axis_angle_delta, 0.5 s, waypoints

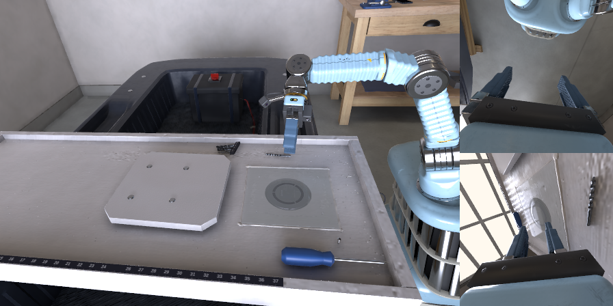R 291 -713 856, 80 -11 -59, -58 10 -81, 36. L 311 -32 961, 0 0 -100, 0 100 0, 94. Camera 925 -758 1298, -80 -14 -59, -13 99 -7

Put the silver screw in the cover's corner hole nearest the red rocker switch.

right position: 2.0 0.4 1.6; rotation: 0.03 -0.53 -0.85 25.4; gripper: 3.3
left position: 0.0 0.0 0.0; rotation: -0.70 -0.72 0.00 0.1
